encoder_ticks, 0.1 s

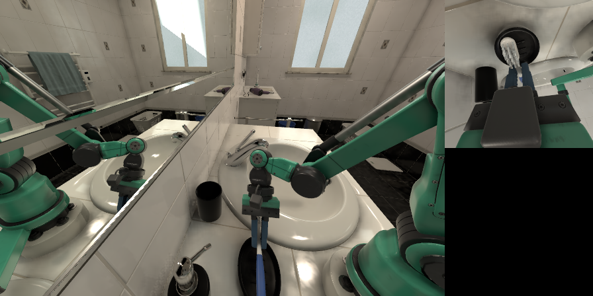R joints -14 18 151 28 110 64, 175 124 71, -43 34 -83, -69 -72 7, 9. Camera 75 289 411, 71 -48 -51, -56 -83 0
1890,2254,3761,2363,3297,2776,9

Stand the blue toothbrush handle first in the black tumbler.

1910,2101,3625,2376,3229,2693,0
